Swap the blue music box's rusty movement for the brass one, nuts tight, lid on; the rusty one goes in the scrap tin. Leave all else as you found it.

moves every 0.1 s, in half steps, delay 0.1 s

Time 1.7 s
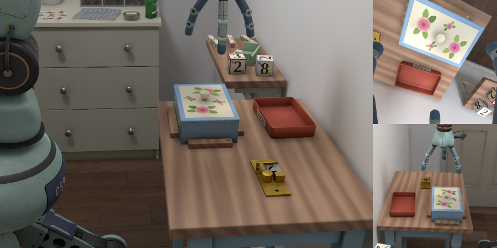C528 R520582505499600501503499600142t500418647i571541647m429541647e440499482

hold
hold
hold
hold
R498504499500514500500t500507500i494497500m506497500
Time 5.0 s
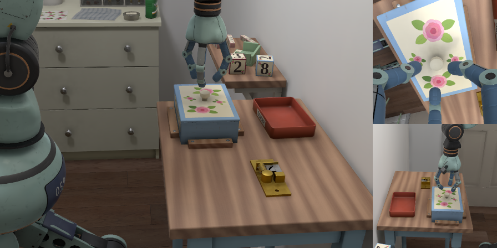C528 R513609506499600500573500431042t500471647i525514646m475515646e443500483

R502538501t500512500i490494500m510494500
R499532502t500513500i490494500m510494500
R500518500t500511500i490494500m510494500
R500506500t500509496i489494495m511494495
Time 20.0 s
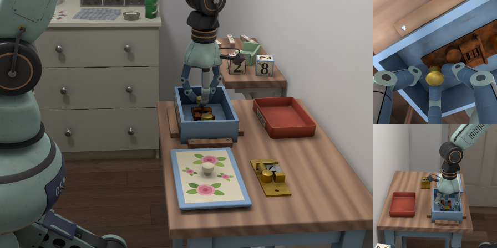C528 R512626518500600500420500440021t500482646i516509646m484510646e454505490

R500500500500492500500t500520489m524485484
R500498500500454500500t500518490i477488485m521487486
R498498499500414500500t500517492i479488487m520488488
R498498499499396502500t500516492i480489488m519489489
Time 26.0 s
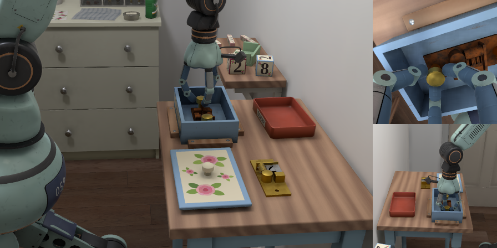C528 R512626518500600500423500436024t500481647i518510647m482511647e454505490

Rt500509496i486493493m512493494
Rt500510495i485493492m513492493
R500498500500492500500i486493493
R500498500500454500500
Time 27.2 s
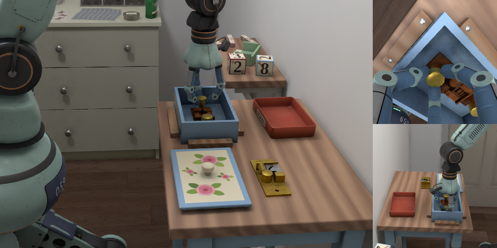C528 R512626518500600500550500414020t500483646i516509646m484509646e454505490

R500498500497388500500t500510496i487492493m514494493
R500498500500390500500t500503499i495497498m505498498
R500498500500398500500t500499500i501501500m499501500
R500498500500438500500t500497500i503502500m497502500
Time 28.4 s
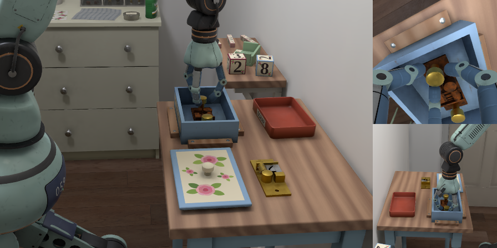C528 R512625518500600500547500412032t500476646i521512647m479512646e454505490

R498500499500610500500
R500500500500612500500
R502500501501608498500t500504500i496498500m504498500
R500500500501610498500
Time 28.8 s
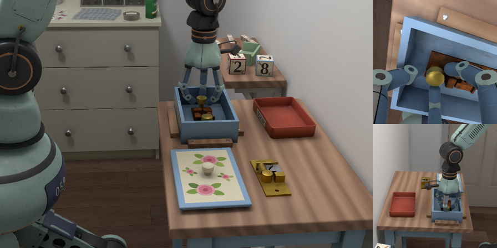C528 R512626518500600500468500405032t500476646i521512647m479512646e454505490

R500500500500604500500t500504500i496498500
R500500500500562500500t500504500i496498500m504498500
R500500500500522500500t500501499i497498498m502499499
Rt500506497i490495495m509495496
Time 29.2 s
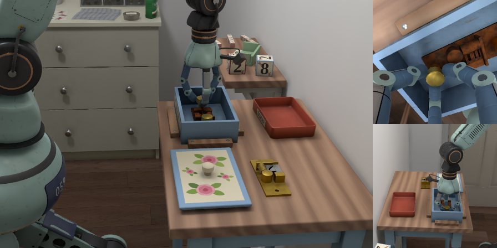C528 R512626518500600500420500440023t500481646i518509647m483510647e454505490

Rt500509495i486493492m512492493
R500500500500492500500t500510496m512492493
R500498500500454500500i486493493
R500498500500414500500m512493494
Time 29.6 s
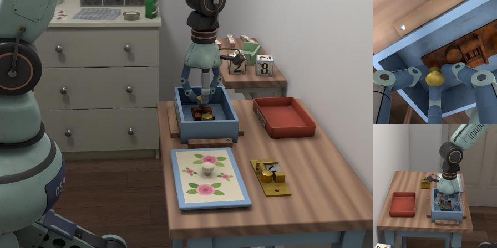C528 R512626518500600500424500434021t500482645i516509646m484509646e454505490

R499498502500396500500m513493493
R499498502500390500500t500511495i485491492m515492492
R500498500500390500500t500512494i483490490m517491490
R500498500500390500500
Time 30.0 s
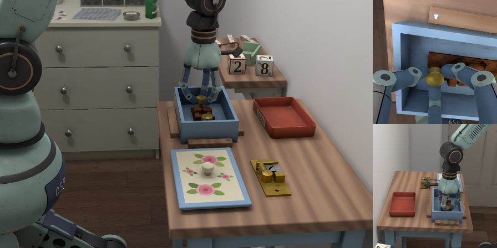C528 R512626518500600500492500400020t500482645i516509646m484509646e454505490

R500498500499390502500
R500498500497392500500
R500498500500390500500
R500498500500390500500t500509496i487493493m513493493
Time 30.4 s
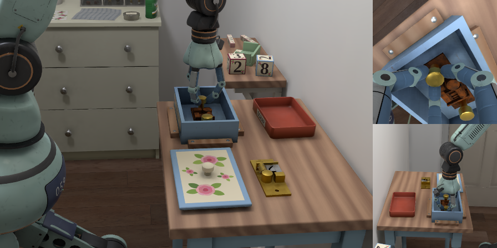C528 R512626518500600500568500426020t500482645i516509646m484509646e454505490

R500498500500390500500t500503499i496497498m505498498
R500498500500400500500t500499500i501500500m499501500
R500498500500436500500t500497500i503501500m497502500
R500500500500484500500t500497500i503501500
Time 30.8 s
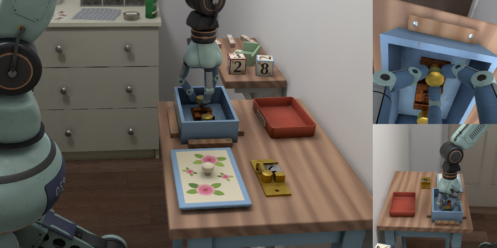C528 R512625518500600500600500493023t500481646i517509646m483510646e453505489

R500500500500542500500
R500500500500586500500i502501500m499501500
R500500500500606500500t500498500i502502500m498501500
R500500500500610500500t500498501m498501501
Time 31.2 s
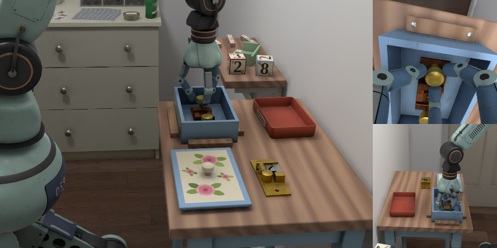C528 R512625518500600500590500456028t500478646i519510646m481511646e454505490

R500500500500610500500t500498501
R500500500500610500500i501501501
R500502500501612498500t500499500
R500502500501610498500
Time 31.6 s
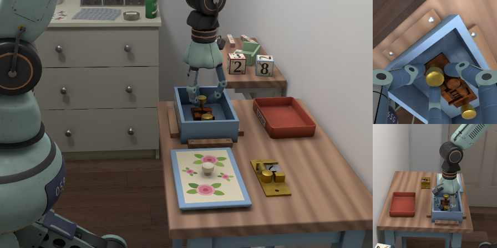C528 R512625518500600500528500404032t500476647i521512646m479512647e454505490

R500500500500608500500
R500500500500606500500t500504500i495497500m505498500
R500500500501608498500
R500500500501600498500t500505500i495497500m505497500
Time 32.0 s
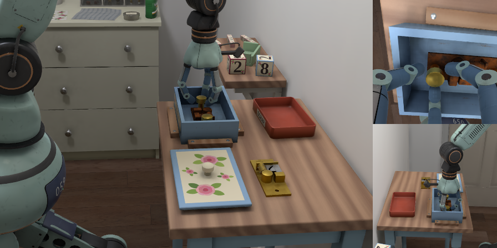C528 R512626518500600500449500414029t500477646i520511647m481511647e454505490

R500500500500564500500t500505500i496498500m504497500
R500500500500522500500t500502499i496498498m503497498
R500500500500504500500t500506496i489494494m510493494
Rt500512494i483491490m517490490
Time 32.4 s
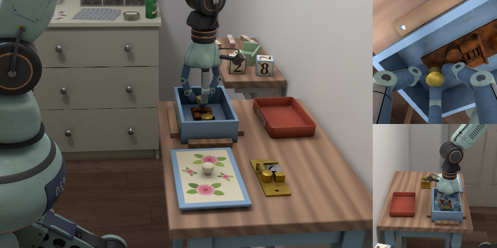C528 R512626518500600500420500440023t500481647i517509647m484510647e454505490

R502500501500492500500t500510495i485492492m514491492
R502498501500454500500t500508497i487494494m512492494
R500498500500414500500
R500498500500394500500t500509496i487493493m513492493
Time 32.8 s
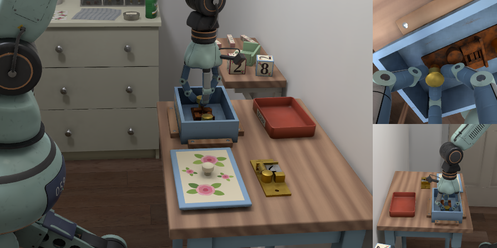C528 R512626518500600500436500423021t500482646i515509646m484509646e454505490

R500498500500390500500t500511495i486491492m515492491
R500498500500390500500t500512494i484490490m517491490
R500498500499390502500t500513494i483490490m518490490
R500498500497390500500
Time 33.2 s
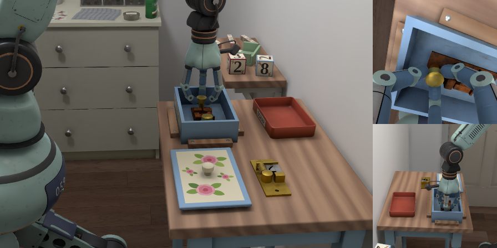C528 R512626518500600500513500401020t500482646i515509646m484509646e454505490

R500498500500390500500
R500498500500392500500
R500498500500392500500t500510496i488492493m514493493
R500498500500388500500t500503499i496497498m505498498
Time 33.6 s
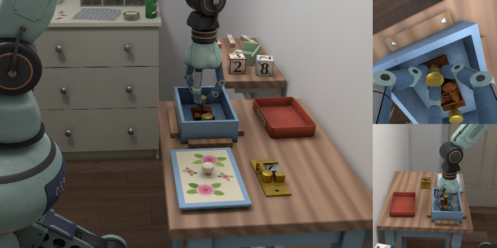C528 R512626518500600500581500441020t500482646i515509646m484509646e454505490

R500498500499398502500t500499500i501501500m499501500
R500498500499436502500t500497500i503502500m497502500
R500500500500486500500t500497500i503502500m497502500
R498500499500542500500
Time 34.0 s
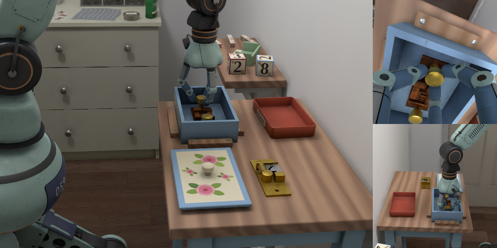C528 R512625518500600500600500496025t500479646i517510646m482510646e454505490

R498500499500586500500i503501500m498501500
R500500500501606498500t500499500i502501500m498501500
R500500500501608498500t500498500i502501500
R500500500500612500500
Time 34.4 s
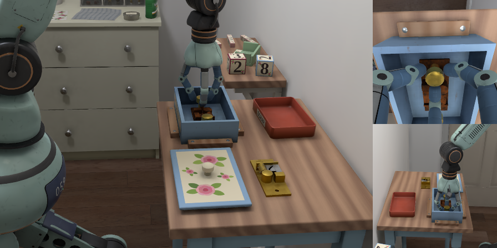C528 R512625518500600500579500438030t500477646i520511646m480512646e454505489

R500500500500610500500
R500500500500608500500
R500500500501610498500
R500500500501610498500
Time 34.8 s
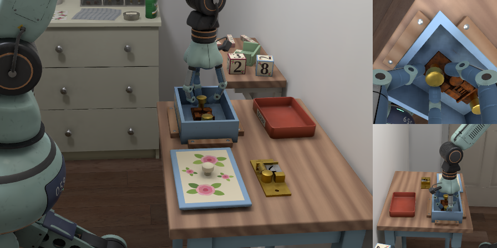C528 R512625518500600500508500400032t500476646i521512646m479512646e454505490

R500500500500610500500t500504500i496498500m504498500
R500500500500610500500
R500502500500602500500m504497500
R500500500500564500500t500504500i496498500m504497500
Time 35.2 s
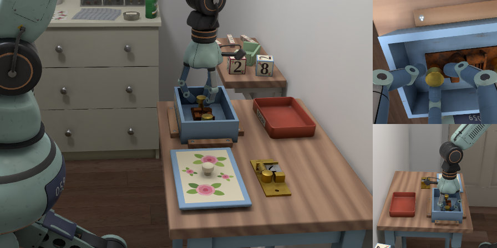C528 R512625518500600500440500420027t500479646i519511646m481511647e454505490

Ri496498500m504498500
Rt500504500m500499500
Rt500504498i494496497m507495496
R500502500500492500500t500508496i488493493m513491493
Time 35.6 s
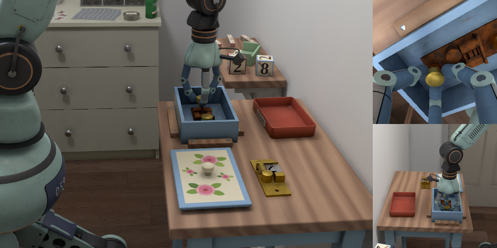C528 R512625518500600500420500440023t500481647i516510647m483511647e454505490

R500502500500458500500t500513493i482490489m519488488
R500500500500420500500t500513493i482490489m519489489
R500500500500400500500
R500498500500398500500t500515493i480489488m521488487
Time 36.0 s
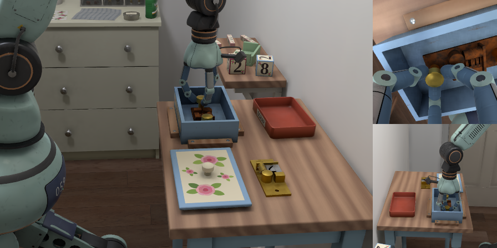C528 R512626518500600500450500413020t500482646i515509646m484509646e454505490

R500498500500396500500t500517491i478487486m524487485
R500498500500398500500t500519490i476486484m526485483
R500498500500396500500
R500498500500398500500
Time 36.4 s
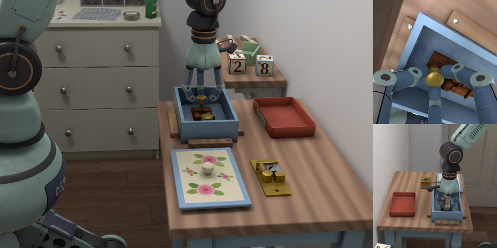C528 R512626518500600500526500403019t500482646i515508646m485509646e454505490

R500498500499398502500
R500498500499396502500
R500498500500396500500
R500498500500396500500
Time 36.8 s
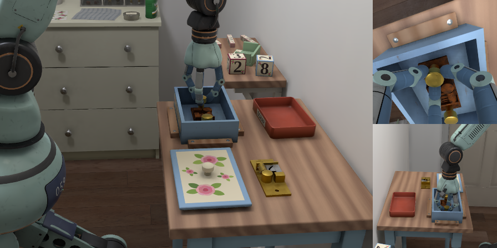C528 R512626518499600500580500440019t500482646i515508646m485509646e454505490

R500498500500398500500
R500498500500404500500
R500494500500440500500
R500492500
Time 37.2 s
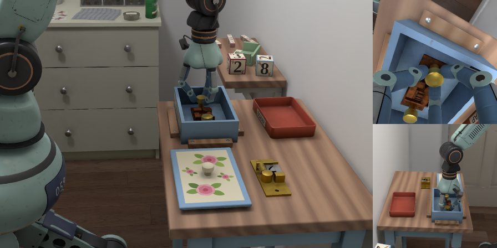C528 R512625518500600500598500517019t500482646i515508646m485509646e453505489

Rt500517492i479489487m522487486
Rt500513494i483492491m518490490
Ri483492490
hold
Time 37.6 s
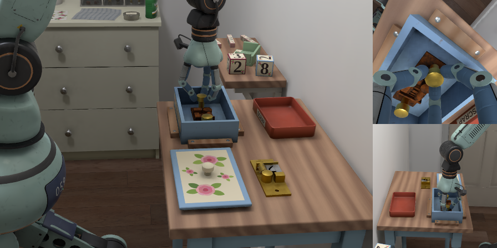C528 R512625518500600500598500521020t500482646i515508646m484509646e453505489

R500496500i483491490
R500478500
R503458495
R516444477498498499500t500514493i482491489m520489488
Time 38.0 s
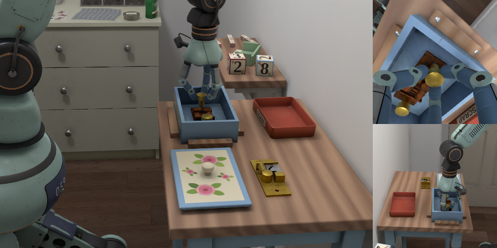C528 R512621518500600500598500521020t500482646i515508646m484509646e451504488

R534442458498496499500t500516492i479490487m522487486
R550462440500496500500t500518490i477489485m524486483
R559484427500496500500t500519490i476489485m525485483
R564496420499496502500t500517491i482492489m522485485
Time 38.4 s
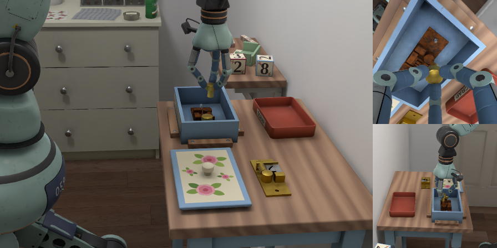C528 R521612508500600500597500524016t500483645i512506644m486510645e451504485

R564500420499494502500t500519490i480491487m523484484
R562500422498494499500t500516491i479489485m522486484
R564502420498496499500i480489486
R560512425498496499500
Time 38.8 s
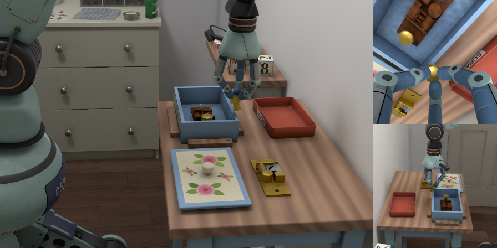C528 R535611491500600500596500528013t500485644i512506644m488508645e460508482

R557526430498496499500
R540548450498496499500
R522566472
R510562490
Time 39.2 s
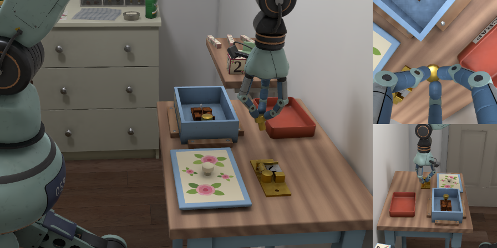C528 R545619478499600500595500530013t500485645i512505644m488508645e470515478

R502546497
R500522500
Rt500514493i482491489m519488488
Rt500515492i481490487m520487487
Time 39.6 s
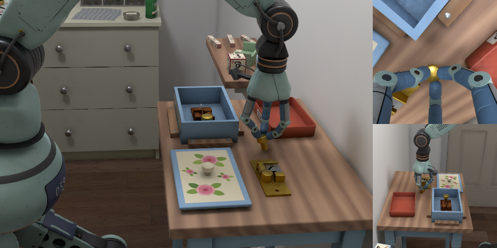C528 R546627477500600500595500530013t500484645i512506644m488508644e473517478

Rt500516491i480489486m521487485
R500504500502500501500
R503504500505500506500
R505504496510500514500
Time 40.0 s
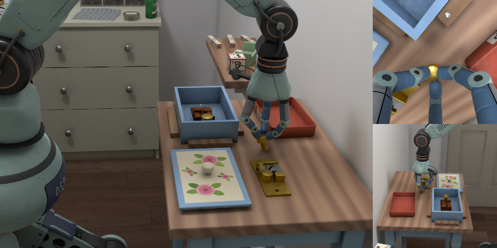C528 R546627477499600501595501530012t500484645i512505644m489508644e473518478

R508504496512500518500
R508506496512500518500
R508506496513500519500
R506506495513500519500
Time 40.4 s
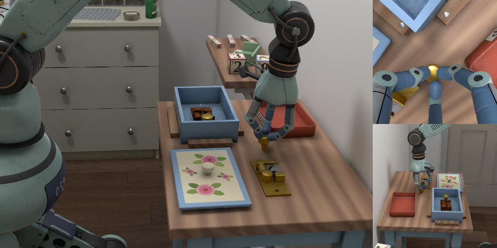C528 R547627476487599509595510531012t500484645i512505644m489508644e480525475

R506506495510500517500
R505506496510500514500
R503506500506500509500
hold
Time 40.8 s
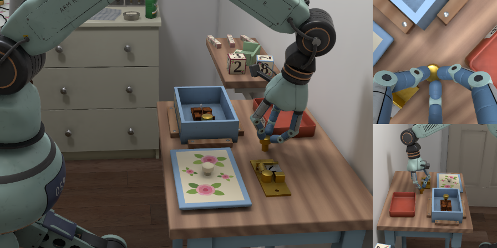C528 R549627475476596516593518532012t500484645i512506644m489508644e485531473

hold
Rm520487486
R499502502t500511494i486493491m513491491
Rt500500499i500501499m500499499
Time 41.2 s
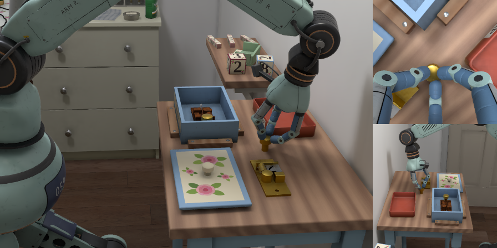C528 R549627475475595516593519532012t500484645i512506644m489507644e485532473

R499500502t500492502i509506502m490505502
Rt500490502i511508503m488506503
R499496502t500489503i512508504m488506503
R499482502496500495500t500495501i506503501m495503501
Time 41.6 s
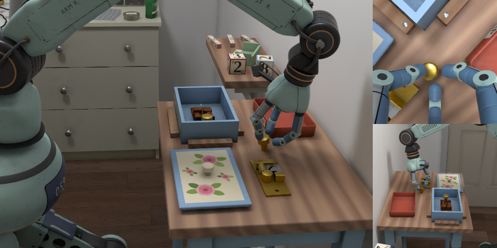C528 R548627475475595516593519532033t500475647i521512646m479512647e485531473

R496464502492500490500t500499500i502501500
R478450511490498483500m501500500
R457444523489498480500t500501500i499500500
R436458536490496483500t500501500
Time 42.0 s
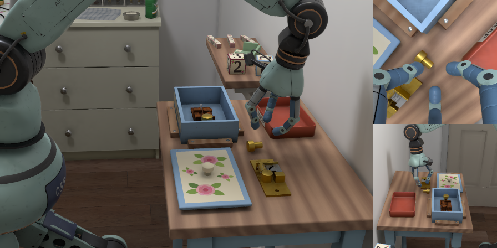C528 R544617478486599510594510532036t500474647i523513646m478513647e474519476

R423480544492494487500
R416494546494494488500
R415498545492494490500
R418500543494494491500
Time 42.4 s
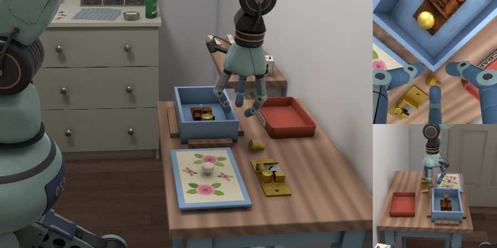C528 R527615487496600503593503536035t500475647i522513647m478513647e456506480

R429504538496494492500
R449510528498496496500
R469514517498498499500
R487510508
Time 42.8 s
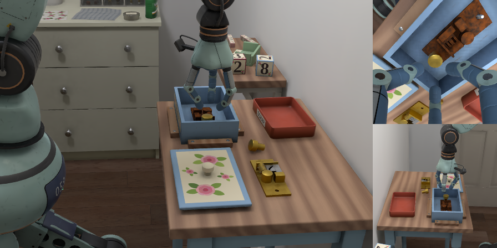C528 R515617493500600500592500538035t500475647i522513647m478513647e447501482

R496504502
hold
R500500500
R500502500
R502518501
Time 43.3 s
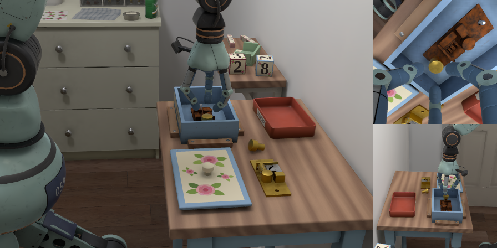C528 R514617493500600500592500538035t500475647i522513647m478513647e447501482

R502534504t500505500i495497500m505497500
R500538503i491495500
R500534500t500505500i496497500m505497500
R500520500t500505500i496497500m505497500
